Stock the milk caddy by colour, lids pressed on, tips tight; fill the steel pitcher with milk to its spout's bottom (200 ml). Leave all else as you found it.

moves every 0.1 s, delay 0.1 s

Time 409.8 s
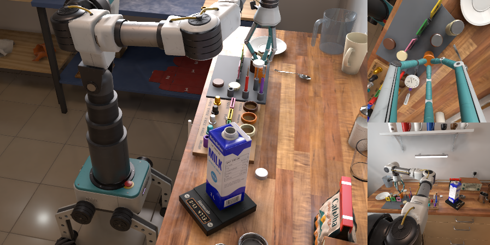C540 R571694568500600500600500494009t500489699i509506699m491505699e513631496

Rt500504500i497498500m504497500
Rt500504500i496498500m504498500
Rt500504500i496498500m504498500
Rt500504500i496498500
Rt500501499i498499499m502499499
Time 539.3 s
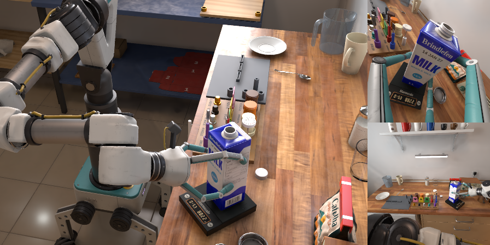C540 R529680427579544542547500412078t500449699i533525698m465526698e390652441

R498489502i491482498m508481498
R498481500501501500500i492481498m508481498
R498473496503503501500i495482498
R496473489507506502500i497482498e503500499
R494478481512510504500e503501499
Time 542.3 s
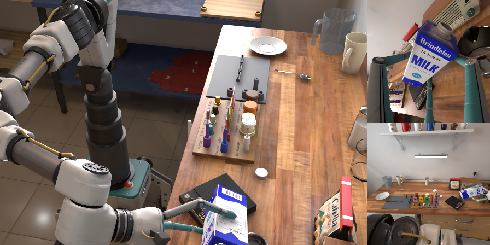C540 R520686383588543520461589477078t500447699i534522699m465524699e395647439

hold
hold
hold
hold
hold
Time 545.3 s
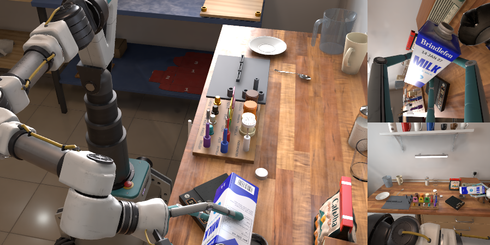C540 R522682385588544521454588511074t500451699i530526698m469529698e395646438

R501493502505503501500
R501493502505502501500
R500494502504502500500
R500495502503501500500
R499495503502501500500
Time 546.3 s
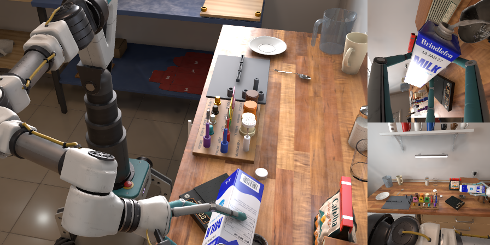C540 R523680385588543520453586520074t500451699i529526698m469529698e396645438

R500496502501501500500
hold
R499496502501501500500
hold
hold
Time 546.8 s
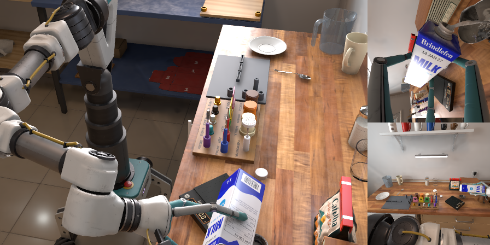C540 R524680385588543520453585522074t500451699i529526698m469529698e396645438

R499497503501500500500
hold
hold
hold
hold
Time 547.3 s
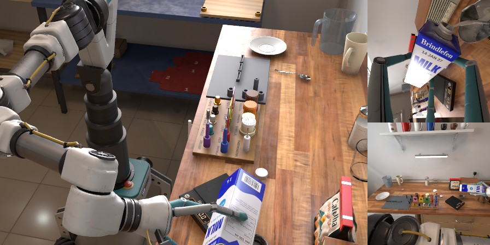C540 R524680385588543521453585522074t500451699i529526698m469529698e396645438

hold
R499496502501501500500
R500496503
R500496503502501500500
R500496503
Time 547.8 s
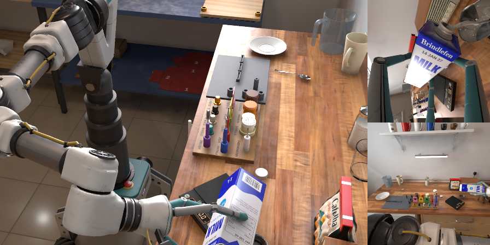C540 R524679385588543520453585524074t500451699i529526698m469529698e396645438

R500496502502501500500
hold
R499496502
hold
R499496502501500500500
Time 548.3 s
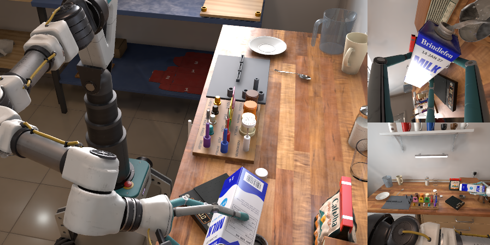C540 R524679385588543520453584526074t500451699i529526698m469529698e396645438

hold
hold
hold
hold
hold
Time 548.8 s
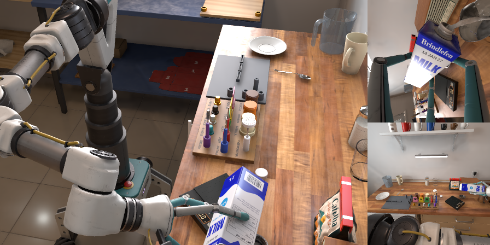C540 R524679385588543521453584526074t500451699i529526698m469529698e397645438

hold
R499497502500501500500
R499496502501501501500
hold
R499495502502501501500
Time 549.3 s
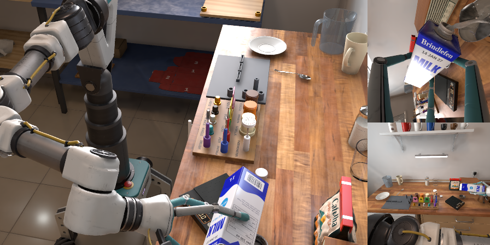C540 R524679385588544520452584527074t500451699i529526698m470529698e397645438

R500496502
hold
hold
R499496502501500500500
hold
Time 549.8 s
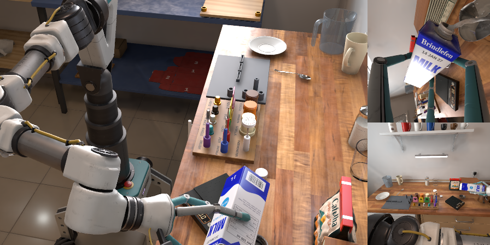C540 R525678384588544520452583529074t500451699i529526698m470528698e397644438

hold
hold
hold
hold
R499497502501501500500
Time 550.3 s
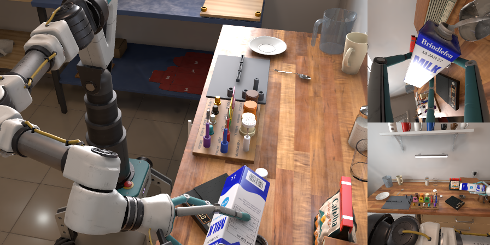C540 R525678384587544521452583529074t500451699i529526698m470528698e397644438

R499496502
R499496502501501500500
R499496502501501500500
hold
R499496502501501500500
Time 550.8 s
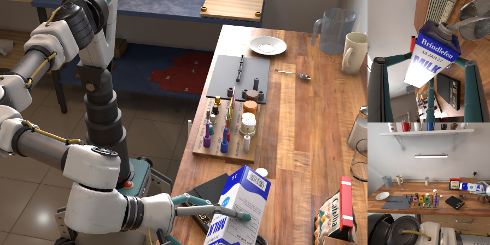C540 R525678384588544520452582531074t500450699i529526698m470528698e397644438

hold
R499496502501500500500
R499497502501500500500
hold
hold
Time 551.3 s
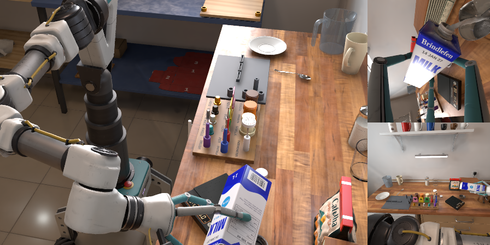C540 R525677384588544521452581533073t500450699i529526698m470528698e398644438

hold
hold
hold
hold
R499498502
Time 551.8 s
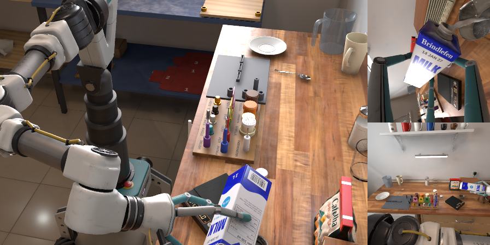C540 R525677384588543521452581533073t500450699i529526698m470528698e398644438

R499498502499500500500
hold
R499498503
R498498503499500499500
hold
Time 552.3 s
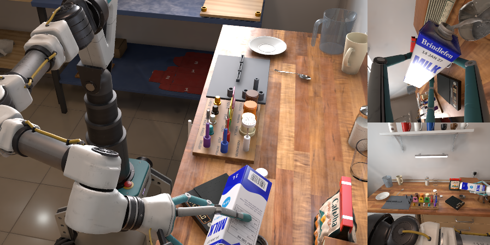C540 R525678384588544520452582532073t500450699i529526698m470528698e397644438

R498498502499499499500
hold
hold
hold
hold
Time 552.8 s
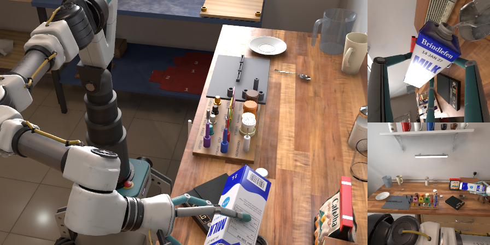C540 R525678384588543521452582531073t500450699i529526698m470528698e398644438

hold
hold
R499497502
hold
R498500503496498499500
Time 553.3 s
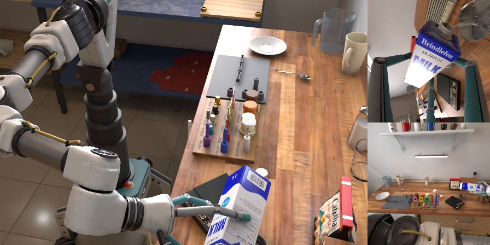C540 R525678384588543521452582531073t500450699i529526698m470528698e398644438

R495504503490496498500
R491509504484493496500
R488513503478490495500e496506502
R485517501470485492500e497507502
R484518499464482491500e499508501
